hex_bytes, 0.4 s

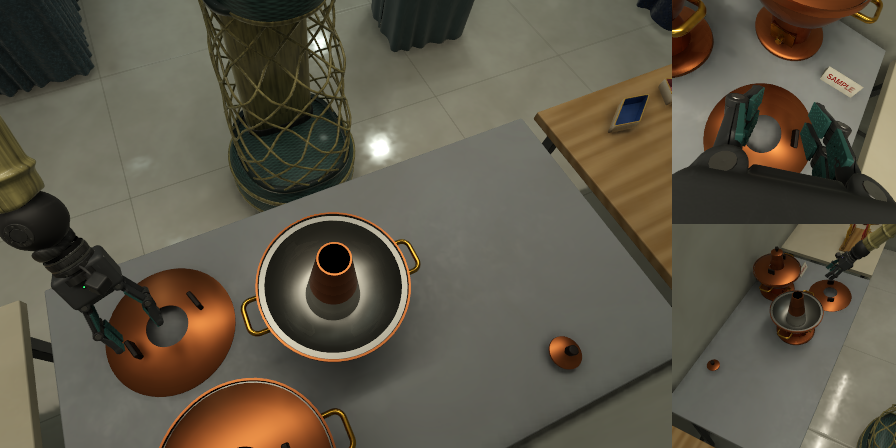R -332 718 155, 39 79 -47, -78 1 -63, 60. Base. Camera 882, 2 90 44, 100 -2 0

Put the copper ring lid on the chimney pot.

66FA2E8A38977EC730763800800800
